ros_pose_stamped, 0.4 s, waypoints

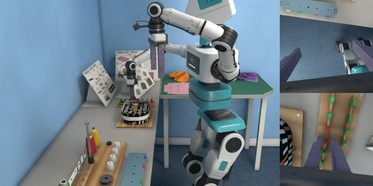R 446 -414 52, -1 0 -100, -28 -96 0, 21. L 430 329 463, 0 0 -100, 0 -100 0, 128. Base. Camera 705 1496 790, -15 -93 -34, -98 18 -4
right_pose: {position: {x: 0.4455, y: -0.4143, z: 0.0518}, orientation: {x: 0.990, y: -0.142, z: -0.003, w: 0.001}}
right_gripper: {position: 0.0209}
left_pose: {position: {x: 0.4304, y: 0.3294, z: 0.4629}, orientation: {x: 1.000, y: 0.000, z: 0.000, w: 0.000}}
left_gripper: {position: 0.1280}
base: {forward: 0.0000, left: 0.0000, turn_left: 0.000}

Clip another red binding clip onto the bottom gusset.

right_pose: {position: {x: 0.4457, y: -0.4142, z: 0.0434}, orientation: {x: 0.990, y: -0.139, z: -0.001, w: 0.001}}
left_pose: {position: {x: 0.4303, y: 0.3289, z: 0.4633}, orientation: {x: 1.000, y: 0.000, z: 0.000, w: 0.000}}
base: {forward: -0.0002, left: 0.0000, turn_left: 0.000}
